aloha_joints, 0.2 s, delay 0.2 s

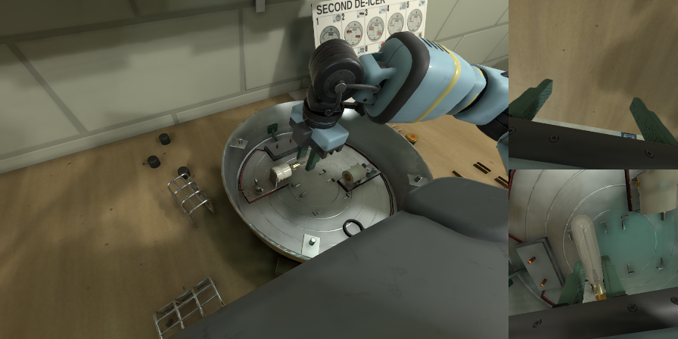R joints 107 62 -75 124 -93 97 -31, 425 -277 48, 2 0 -100, -100 -4 -2, 24. L joints 42 100 3 128 109 -96 38, 342 412 149, 0 -1 -100, 0 -100 1, 110. Torso joints 377. Base. Head -26 52. Camera 193 -33 413, 56 -27 -78, -43 -90 0
[0.734, 1.754, 0.053, 2.233, 1.894, -1.671, 0.665, 1.00, 1.876, 1.078, -1.303, 2.169, -1.615, 1.687, -0.537, 0.22, 0.377, 0.000, 0.000, 0.000, -0.449, 0.902]

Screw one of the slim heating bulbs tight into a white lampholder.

[0.734, 1.753, 0.053, 2.233, 1.894, -1.672, 0.665, 1.00, 1.879, 1.052, -1.307, 2.153, -1.604, 1.704, -0.541, 0.18, 0.377, 0.000, 0.000, 0.000, -0.447, 0.902]
